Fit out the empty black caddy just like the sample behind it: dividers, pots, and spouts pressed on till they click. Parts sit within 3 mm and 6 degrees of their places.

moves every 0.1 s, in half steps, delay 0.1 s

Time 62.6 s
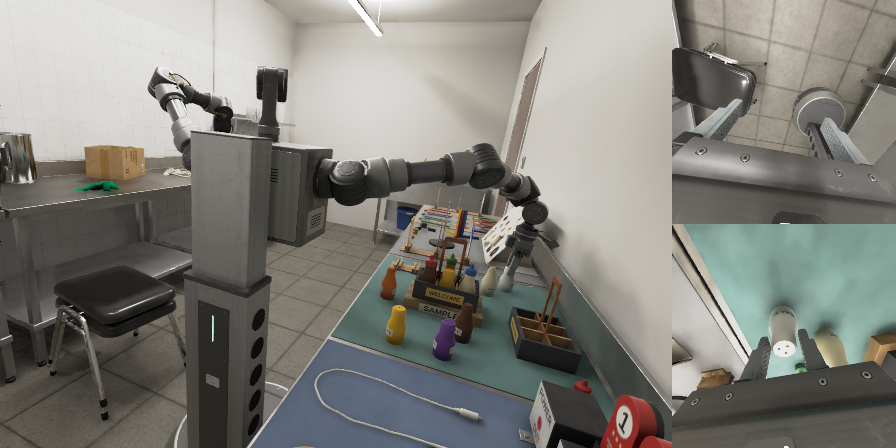C515 R656597511487599505464500407032e604510488 L372557631500600500593500463110e336472582

hold
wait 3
R501492498
R498482495
R495468484
R490458467
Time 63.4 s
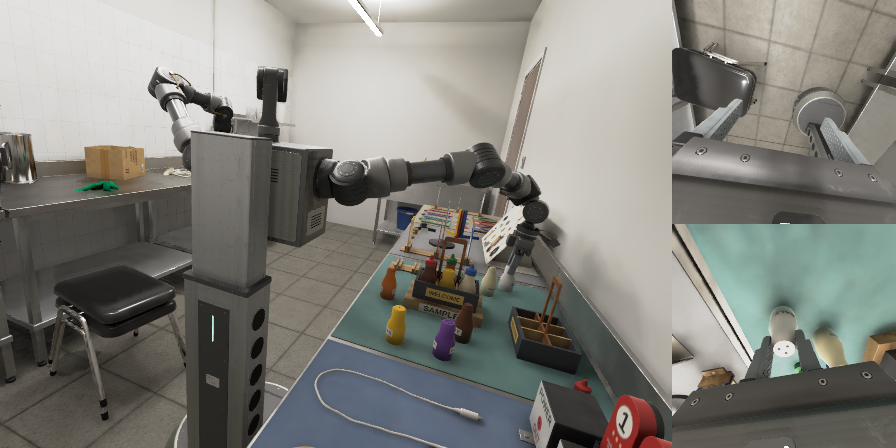C515 R656595511487599505464500407031e604509488 L372557631500600500593500463110e336472582

R486444447
R484432430
R480426423
R480426419e476444444
R479428418e468432451
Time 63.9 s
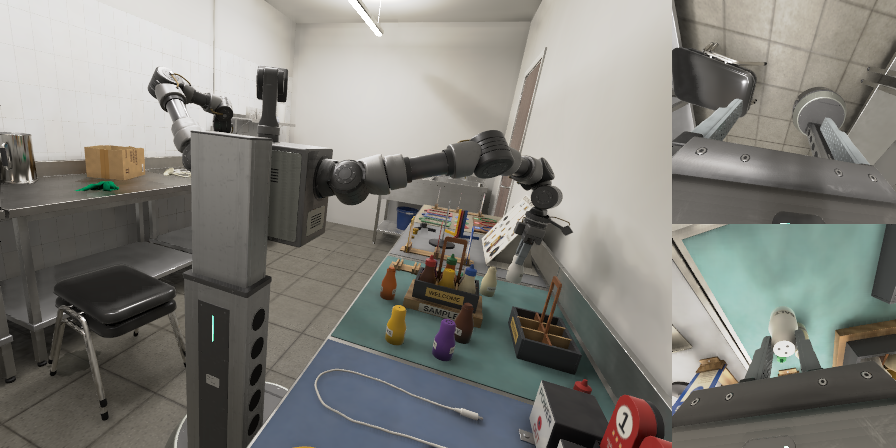C515 R653580496488599506464501407031e601500475 L372557631500600500593500463110e336472582

R481426414e463432459
R481428413e462438466
R481430410e466446470
R483434409e469456477
R484438407e470458484
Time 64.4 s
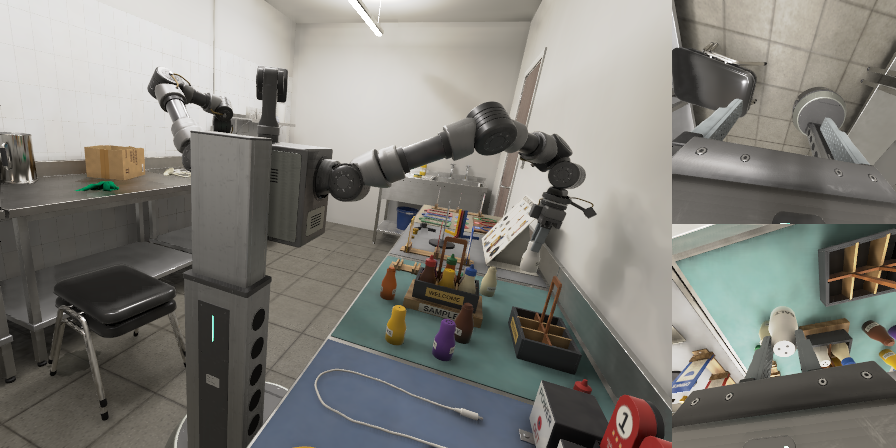C515 R648562474487599506464501407031e592484463 L372557631500600500593500463110e336472582

R485444406e472462489
R485446401
R485454398
R487464398
R489476394
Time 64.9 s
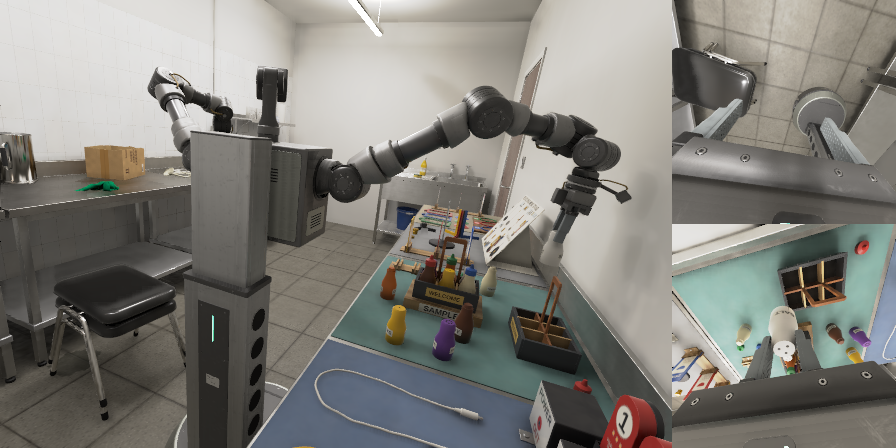C515 R644548449487599506464501407031e586476459 L372557631500600500593500463110e336472582

R491490391
R491510395
R490532406
R490560426
R489582449
